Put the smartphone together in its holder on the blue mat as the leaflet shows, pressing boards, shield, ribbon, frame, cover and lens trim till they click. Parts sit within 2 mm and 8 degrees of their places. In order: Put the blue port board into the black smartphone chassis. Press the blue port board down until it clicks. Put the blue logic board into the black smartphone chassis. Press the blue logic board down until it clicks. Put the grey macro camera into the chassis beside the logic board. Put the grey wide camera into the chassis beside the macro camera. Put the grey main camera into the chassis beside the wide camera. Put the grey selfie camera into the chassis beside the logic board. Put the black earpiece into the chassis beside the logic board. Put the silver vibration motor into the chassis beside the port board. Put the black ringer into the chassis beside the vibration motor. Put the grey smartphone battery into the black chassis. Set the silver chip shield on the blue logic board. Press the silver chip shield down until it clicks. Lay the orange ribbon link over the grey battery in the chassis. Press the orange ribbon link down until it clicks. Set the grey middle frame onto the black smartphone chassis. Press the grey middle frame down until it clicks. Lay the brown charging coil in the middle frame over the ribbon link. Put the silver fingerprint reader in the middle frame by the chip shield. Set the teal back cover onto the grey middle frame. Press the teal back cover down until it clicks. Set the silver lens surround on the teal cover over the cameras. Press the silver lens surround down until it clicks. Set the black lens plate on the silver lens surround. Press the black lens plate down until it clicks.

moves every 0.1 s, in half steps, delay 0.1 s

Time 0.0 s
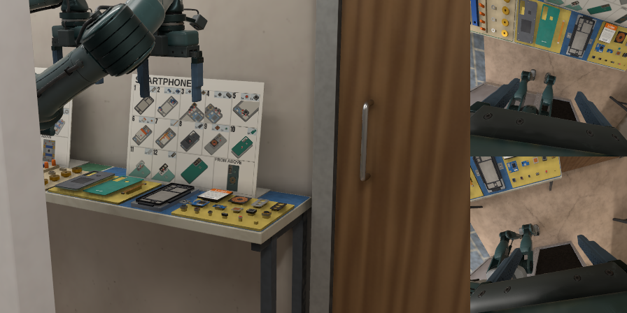C514 R469548565500600500588501452110e458514493 L408548634500600500588500452110e336511648

hold
B501499500
B503495500
B507489499
B511483499
B514477499
B517473499
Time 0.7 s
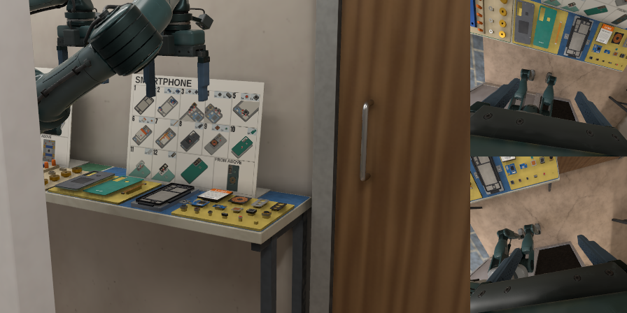C514 R472548565500600501588500452110e462514493 L411548634500600500588500452110e341511648

B519469498
B521466498
B523464498
B524463498
B524462497
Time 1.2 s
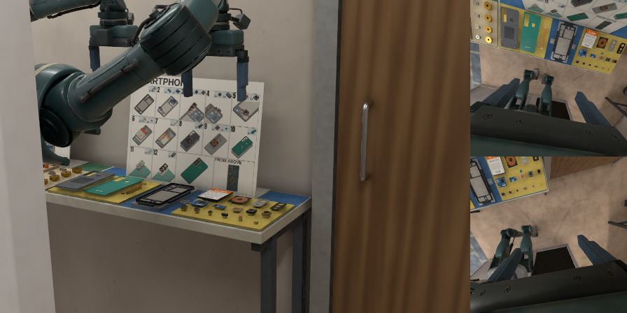C514 R493548565500600500587501451110e481514494 L432548635500600500587500451110e361511649

B524462497
B523464498
B522466498
B520469498
B517472498
